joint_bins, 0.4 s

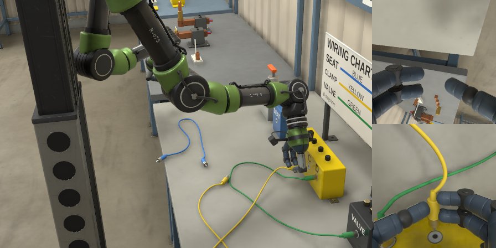R joints -16 18 63 -33 -91 -74, 550 -133 48, -1 10 -99, -4 99 10, 7, tips 0 -13 129, 12 11 130, -12 11 130. L joints 42 -26 119 -39 -91 -40, 236 484 133, 28 47 -83, -96 19 -22, 23, tips 0 21 129, 12 -19 130, -12 -19 130. Torso joints 827. Base. Camera 93 -1339 849, 10 89 -45, 99 -14 -5

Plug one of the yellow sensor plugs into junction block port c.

129 137 115 128 132 127 0 128 128 128 128 128 128 128 128 128 128 128 128 128 128 128 48 128 128 128 128 128 128 128 128 128 128 128 128 128
